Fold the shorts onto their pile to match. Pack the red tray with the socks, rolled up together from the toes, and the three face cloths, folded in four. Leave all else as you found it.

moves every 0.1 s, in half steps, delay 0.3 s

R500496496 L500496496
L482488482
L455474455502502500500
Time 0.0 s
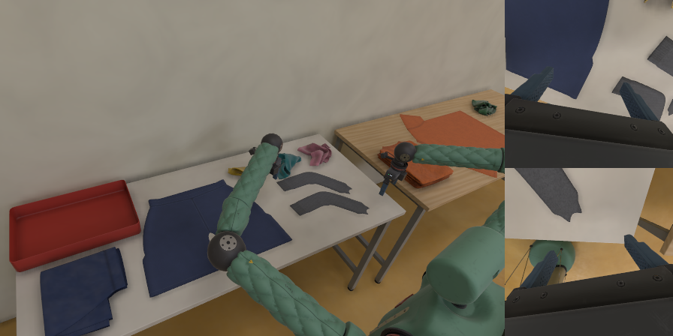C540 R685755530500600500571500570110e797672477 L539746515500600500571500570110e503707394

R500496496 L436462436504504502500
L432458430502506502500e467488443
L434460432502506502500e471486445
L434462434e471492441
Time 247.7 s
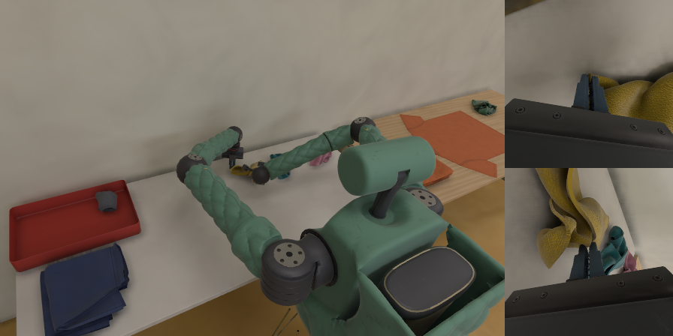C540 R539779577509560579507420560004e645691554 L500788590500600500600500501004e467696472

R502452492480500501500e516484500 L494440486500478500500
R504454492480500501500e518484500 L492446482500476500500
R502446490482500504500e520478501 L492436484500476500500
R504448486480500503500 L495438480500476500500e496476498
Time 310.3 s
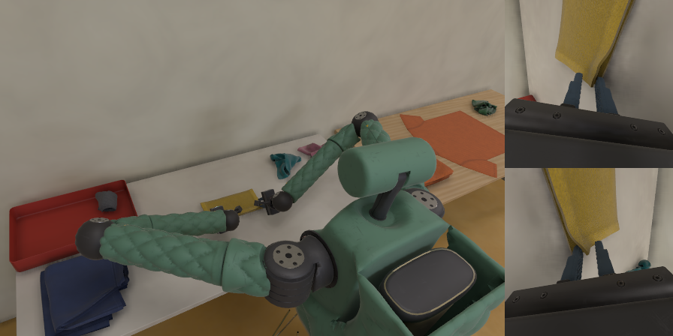C540 R538788526466571562466429562022e645684555 L483787495466571562535570438022e412695391

R502498500
hold
hold
hold
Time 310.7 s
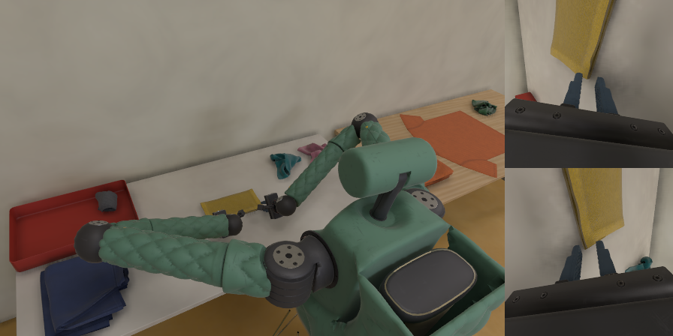C540 R541787521466571562465429562025e645686555 L485787490466571562535570438022e411696390

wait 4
L504496498
hold
hold
hold
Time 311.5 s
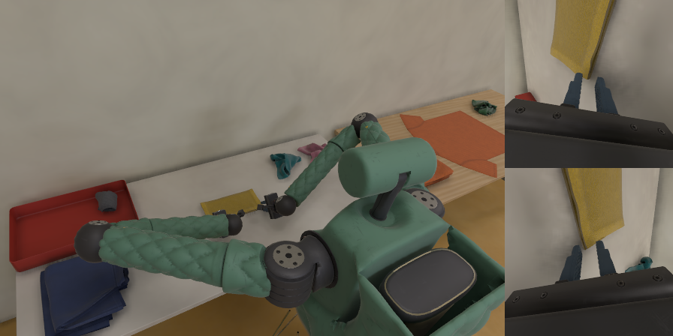C540 R541787521466571562465429562025e645686555 L485787490466571562535570438022e411696390

R506486496492506502500 L496486494494500498505
R510476496482514504503 L490474488488500494508
R512470496478518503500 L486466486486500492500
R510472496478520503504 L488468484486500492500
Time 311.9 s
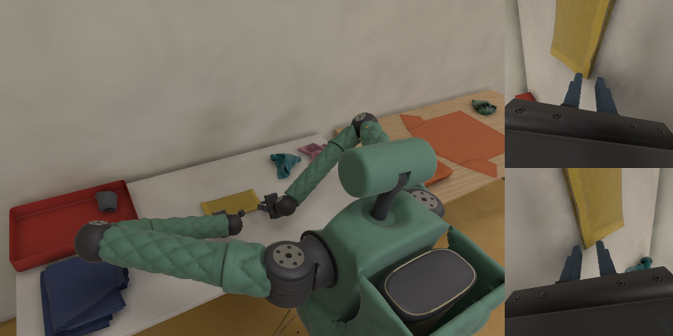C540 R541787521466571562466430562025e645686555 L486787490466571561535570438022e411696390

R508474498478518505500e524490499 L486472484484500492500
R508478500478518505500 L484472486484500492504
R506484502478518503500 L484476486484500492500
R506490502478520503500 L484478486484498492500
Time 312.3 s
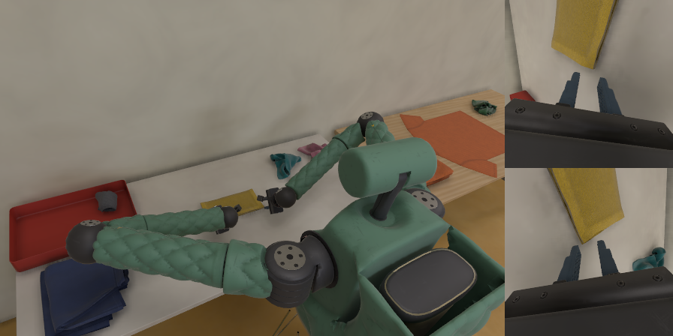C540 R543782520472579554477440576029e651684555 L482781487470579554539561431030e410690384

R506492504480524503503 L484478486486492490500
R506494504480528503500 L482478486488486490503
R502498504480530503500 L480480487490482490500
R500498506480532503500e504512500 L480480489490478488500e500484494
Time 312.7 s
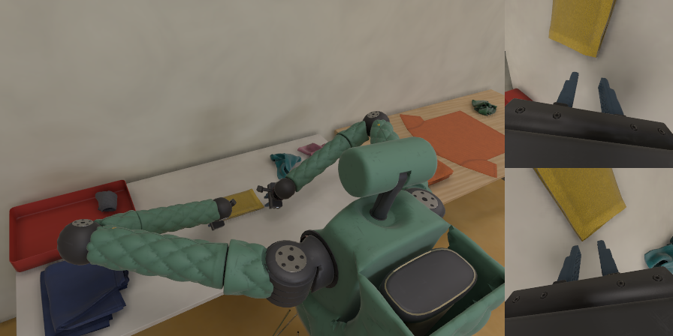C540 R544779521476586545490452587032e657683555 L478777484475586544543551425034e408683379

R500498510482532504500 L478482489490478488500e500484494
R500496512482532504500 L476480489490478490503
R500496512482532504500 L474482489490478490500
R498498512482532504503 L474484491492480488500
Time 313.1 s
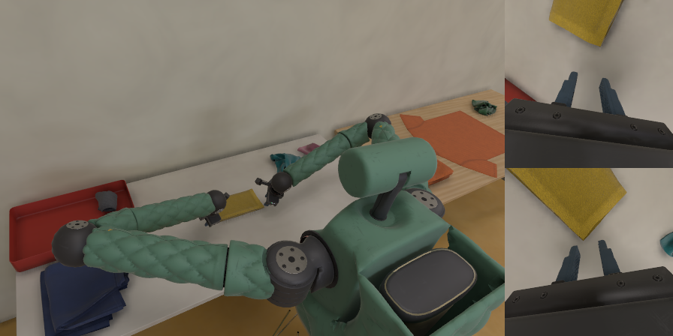C540 R544779522483592536512465593032e659685554 L474773482478591534557541429037e408680375

R494498514482532504500 L472484495492480488500
R492498516480532503500 L470482495490478490500
R492498516480532503500 L470482495490478490500
R492498518482532504500 L468484495490478488503
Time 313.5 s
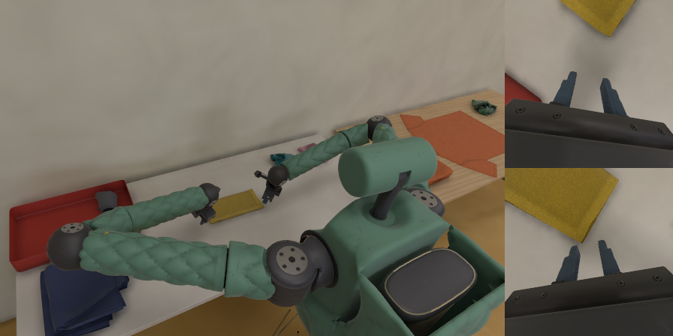C540 R543779525488595527534478591034e661688554 L468770480481595525570531436040e408677371

R491498520482532504500e500512500 L466486495490480488500
R489496522482532504500 L464486495490480490500e500494498
R487496522482532504500 L464486497490478490500e500492502
R487498522482532504500 L464486499490478490500e500496504
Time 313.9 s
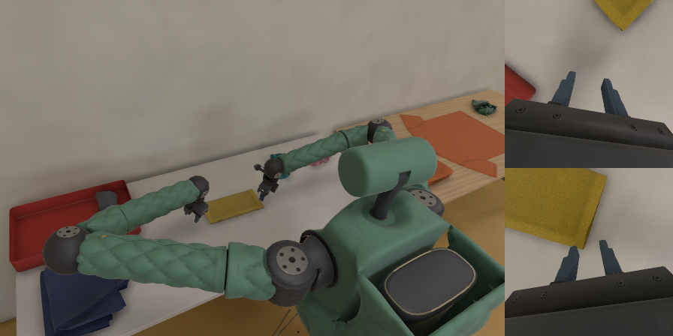C540 R540779529491598516555491583035e662691554 L461767480486598516582520447043e407676367

R485500526480532505500 L462488499490478488500e500500502
R485498528480532505500 L460490499490480488500e500496504
R483496528482532504500 L460490499492480490500e500500504
R483496526482530504500 L462490499492480490500e500502506
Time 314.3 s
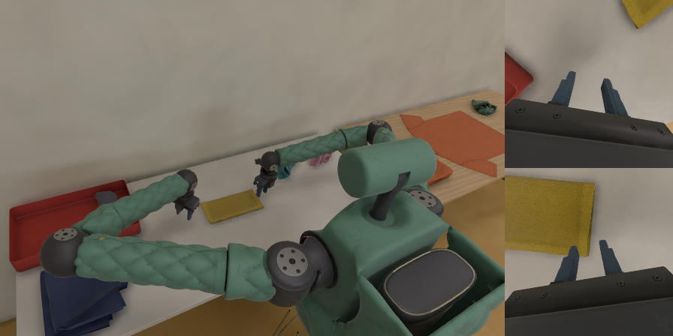C540 R537779534491600505573503568035e663693553 L453765479492599507591510459043e407675365

R492498514490518502500 L478494497494486494500
R500498506496508502500 L492496498
L502496498500500500500
hold
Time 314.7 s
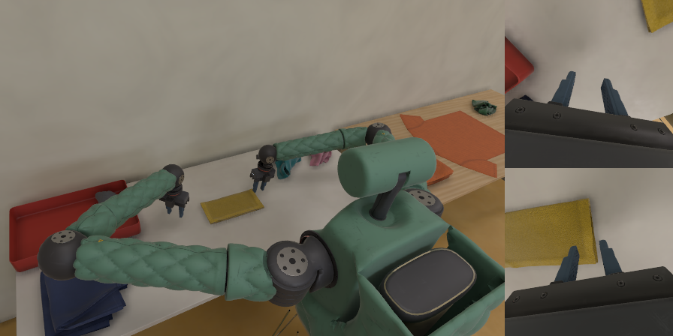C540 R533779539488599493586513549035e663696553 L444764479500600501596500472043e407674363

R502496498
L502498500
hold
L502498500
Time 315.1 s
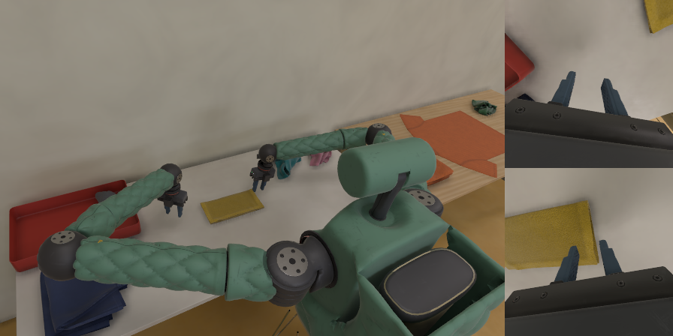C540 R534779540488599493587514548035e664697553 L444764479500600500596500473043e407674362

L502498500
hold
hold
R502518496500502500503
R500540494500504500500
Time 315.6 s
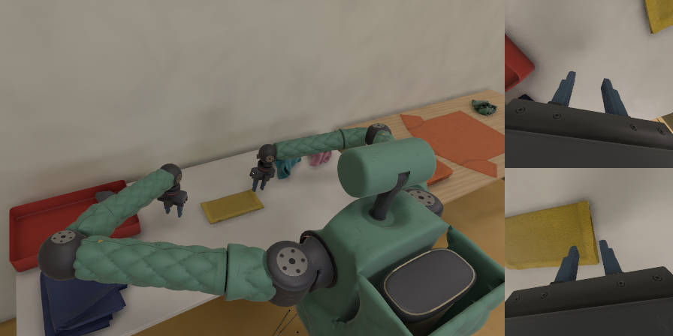C540 R533779540488599493587514548035e664697553 L444764480500600500596500473043e407674362

R500552492500506500500
R500548492
R500534494
R502520494500502500500
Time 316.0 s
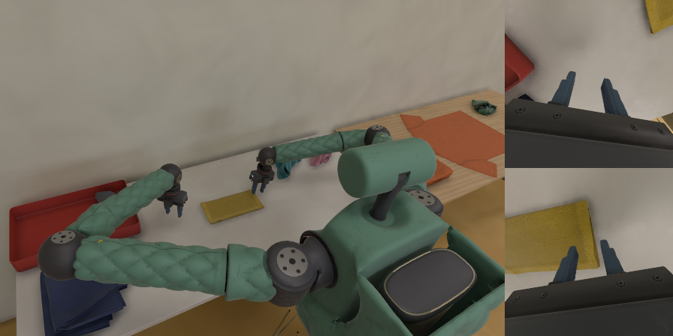C540 R533785539488599493587514546038e663699553 L444764479500600500596500473043e407674363

R502512498
R502510500500500500494
R500506498e484506500
R498500496500500500489e484500502
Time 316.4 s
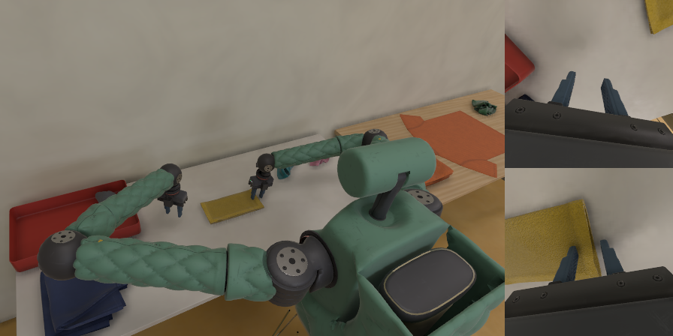C540 R533792538488599493589514544038e662704552 L444764480500600500596500473043e407674363

R496500496
R496502498502500500493
R496500498
R498502496500500500495
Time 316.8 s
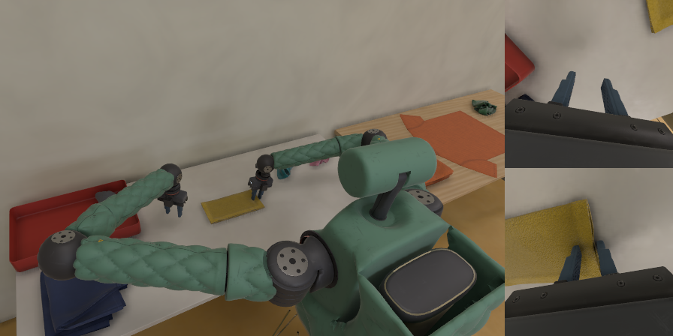C540 R532793538488599493588514545027e661704552 L444764479500600500596500473043e407674363

R498502496
R498502496500500500495
R498502496
R498502496500500500494
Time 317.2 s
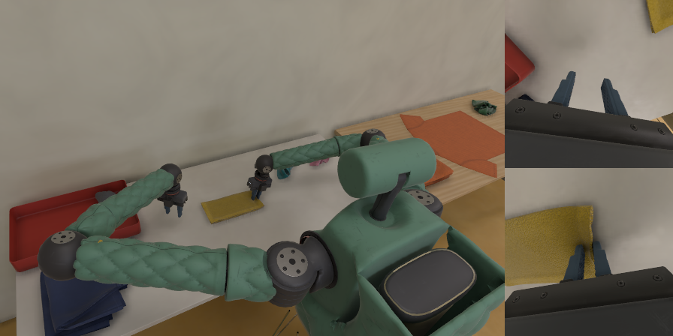C540 R531793537488599494588514545016e660704552 L444764479500600500596500473043e407675363

R496502496500500500494
R496504498
hold
hold
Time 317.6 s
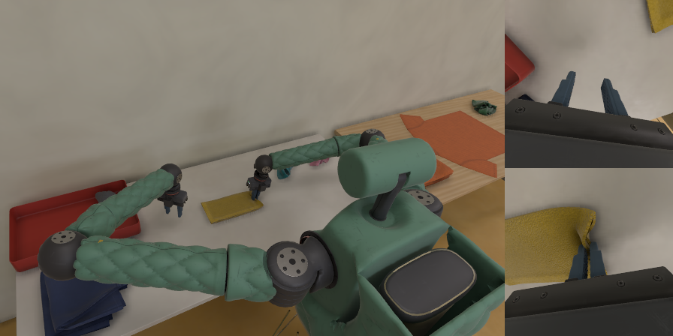C540 R530792536488599494588514545006e659704552 L444764479500600500596500473043e407675363

R502504498500500500490
hold
hold
hold
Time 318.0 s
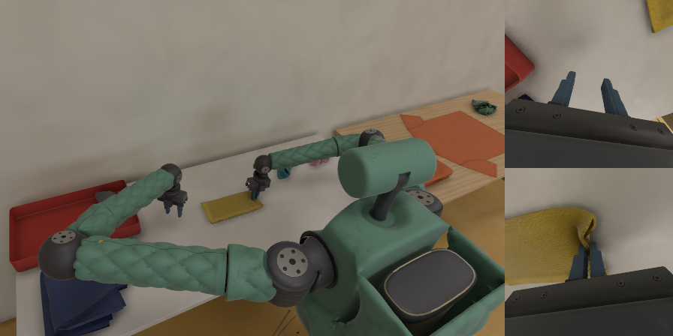C540 R530792536488599494588514545005e658704552 L444764479500600500596500473043e407675363

hold
R500478498498500504500 L482492486500494500500
R496450496494500510500 L463490471500488500500
R488434492494500514500 L453486463500484500500
R484434488494500512500e502484502 L455486463500486500500
R478438485498500502500e474476505 L455486465500486500500
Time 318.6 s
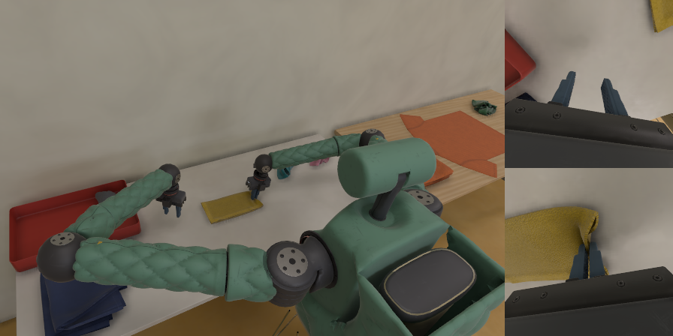C540 R529790536486599493588516545005e659704552 L441764478500600500597500476043e407675361

R470440483502500494500e446472507 L453488465500484502500
R461448479506500488500e424474506 L453490465500484502500
R453452477508500486500e414468506 L453488465500486500500
R447460471510500482500 L453488465500486500500
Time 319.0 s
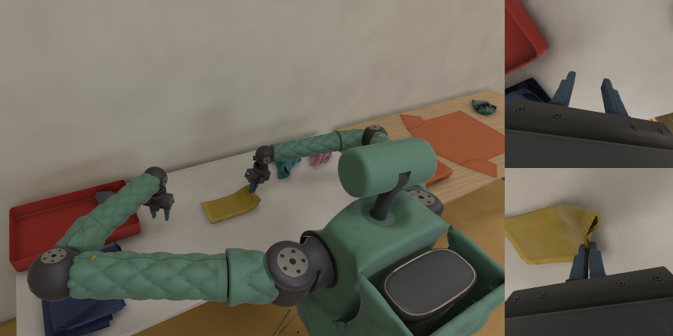C540 R525777534481598490587521544005e660700553 L431761470501600500599499486043e408675350

R445468469513500476500 L455486465500484500500
R441474466515500472500 L455486465500484500500e505496478
R437482464515500470500 L455488465500486502500
R437494464515500470500e355476470 L455488465500486502500
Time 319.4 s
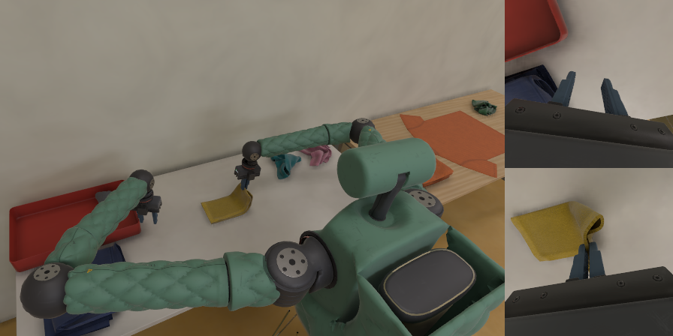C540 R514768529493600496589508545005e644693554 L420760463500600500600500497043e409676341

R437504464517500468500 L455486465500484500500
R443512469519500468500 L455486465500484500500
R449520469517500468500 L457488467500486500500
R457520475515500472500 L475492477
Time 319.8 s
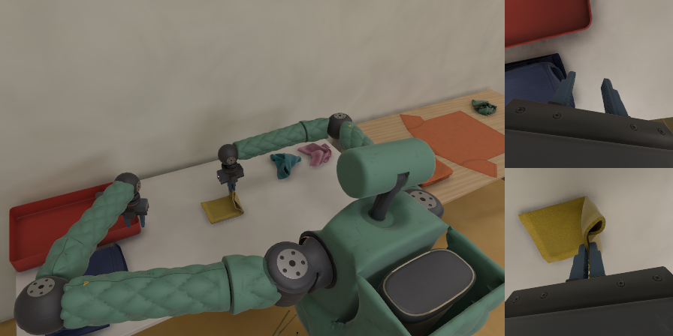C540 R501766522514599506588485545005e617686551 L410758456500600500600500508043e410676332

R466520481513498476500 L494494492
R472524485513498478500 L504494500498500502500
R476528485513500480500e413512448
R478530485513500480500e411502444
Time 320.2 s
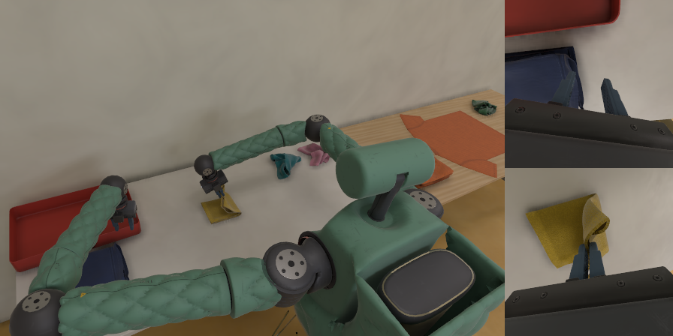C540 R490770516535592517582461541005e591685542 L402757451501600501599499516043e412677326

R478528485511500480500e408494438
R478534485508500482500e420510440
R478534487508500488500
R482544488506500490500
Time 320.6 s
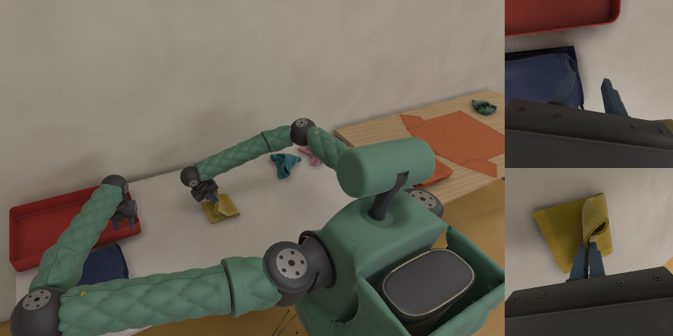C540 R484777513548584524575446538005e575685533 L403757451500600500599500516043e412676326

R484542490506498490500
R490528494
R498508496
hold
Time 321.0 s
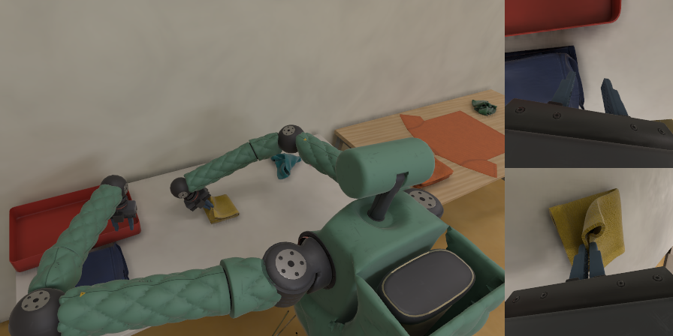C540 R479785511556578528570437535005e562688523 L402757451500600500599500516043e412676326

hold
hold
hold
hold
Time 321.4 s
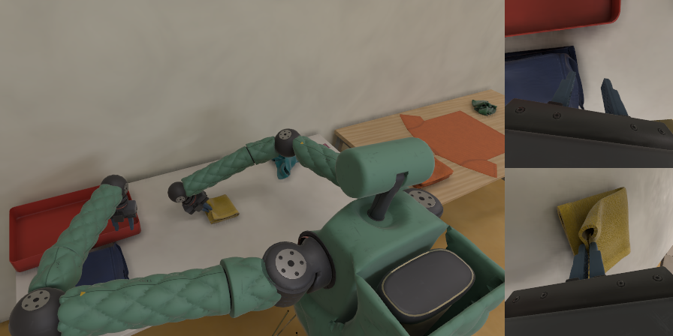C540 R478788510557577529568436535005e559691520 L403757451500600500599500516043e412676326

L502496498
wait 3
R504496500500500500510 L504496498
R506496502500500500512
R506496502
R508494502500500500510
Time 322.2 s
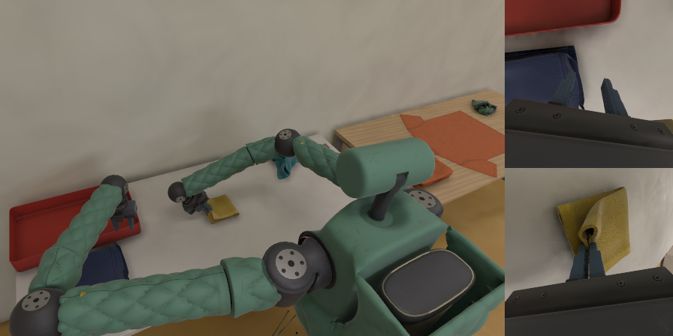C540 R478788510557577529568436535005e559691520 L402756451500600500599500516043e412676326

R508492502
R506490500
R496490496
R486492490
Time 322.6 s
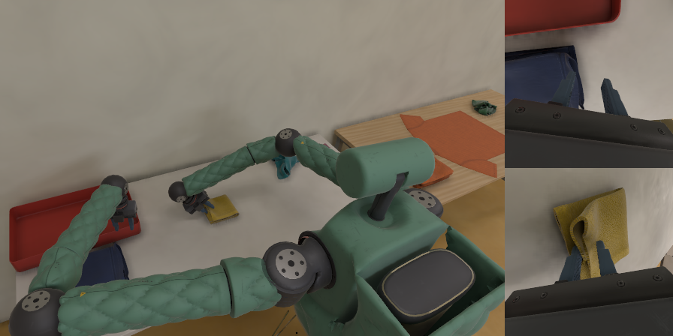C540 R479788511557577529568436535027e560691521 L403757450500600500599500516043e412677326

R478494485
R474494483500500500503e461512463
R474494483
R476490485500500502505
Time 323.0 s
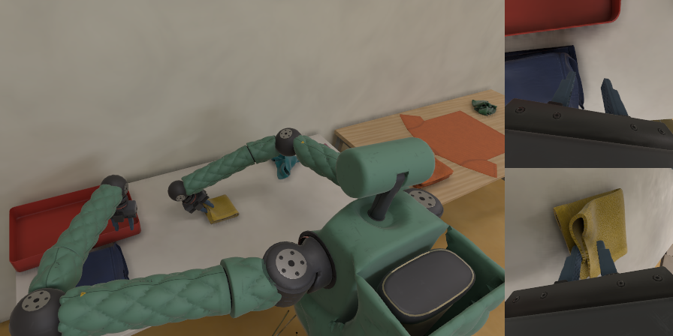C540 R478786510557577529568436535027e559691520 L403756450500600500599500516043e412677326

R484476490498500506500
R494462498494500512500
R504452504492500516500
R510446506489500520503
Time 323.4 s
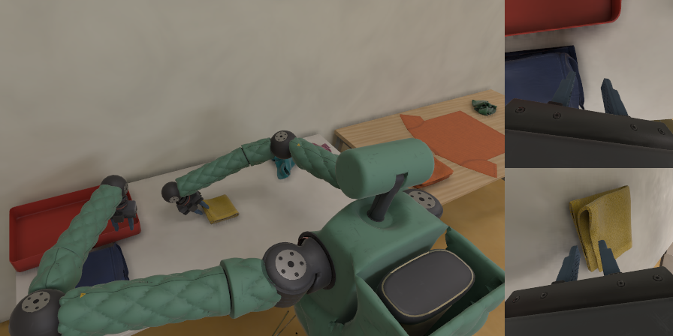C540 R472786507557577529568436535032e555691516 L402757450500600500599500516043e412677326

R512448506489500522500e535474533
R514450508489502520500
R518454510490500518500
R526462515490500518500
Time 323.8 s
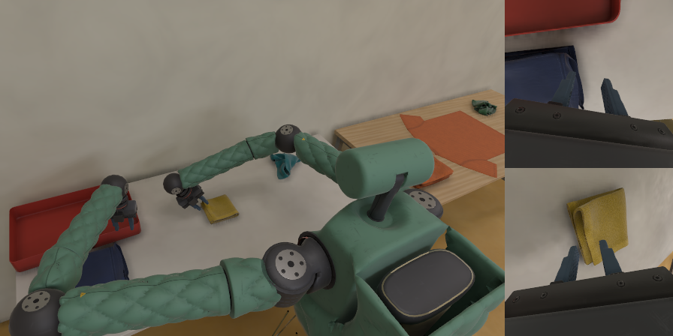C540 R471777507549584525575445538035e561686522 L403756451500600500599500516043e412677326

R535462523492500518500
R545464527492502518504 L506496502
R555466531492502516500e571492542 L518496514502496500500
R563470536492500516500e579490542 L535498529502492498500
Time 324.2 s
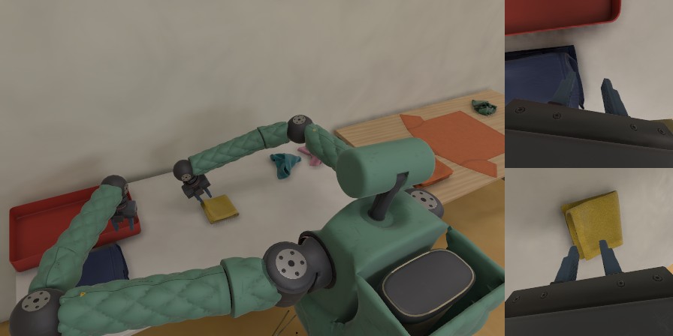C540 R474768509536591518581459542035e572680531 L403757450500600500599500516043e412676326

R571472540492500516500 L555502549500486496500
R575474542492500516500 L570504564500482496500
R577480544490500516500 L578508572502480496500e484494586
R577482546490500516500 L578510570502480496500e486494588
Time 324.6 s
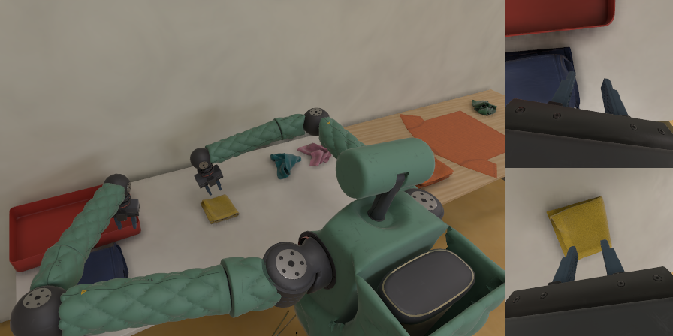C540 R485762516525596513586472543039e591676542 L406757454501600501598499519043e411677329

R573486542492500514500 L574508564502480496500e490494586
R571490540494500512500 L572508560502480496500e492498582
R567496540496498508500 L567508556502482496500e494502578
R563492542498498504500 L565508554502486494500e496502576
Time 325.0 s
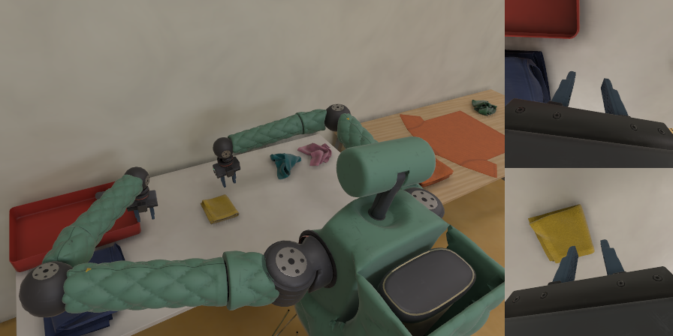C540 R500757525513599507588485545039e614675550 L421759468503600501595496532043e408675343

R565498540498498504500 L563512552502492496500e498504578
R567500540 L561514550502496496500e500508576
R565496544498500504500 L559510548e502508574
R565500542e558508501 L557514543502500496500e502510568
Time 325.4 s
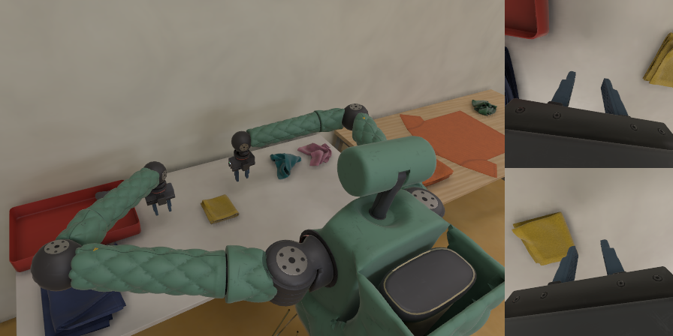C540 R514756534507600504588493546039e633675554 L435761480506600503590493544043e407674357

R563500542498498502500e560504500 L555512539e502510564
R561498542498498504500 L553512537502500496500e506506566
R565504544498498504500 L553518535502500496500e506514564
R567506546 L549518535502500496500e508520562
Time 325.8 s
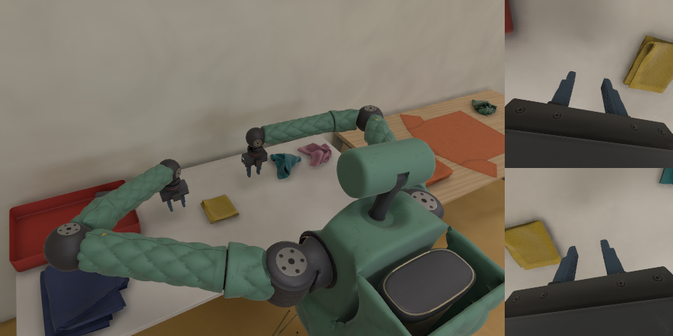C540 R526757542504600502588495546039e650676555 L446765489508600504589491545043e408675370

R565502546498498502500 L547516531e509516558
R561508540498498504500 L541518523502500498500e509518552
R539500527 L528506515e507512538
R516500508 Le503506520
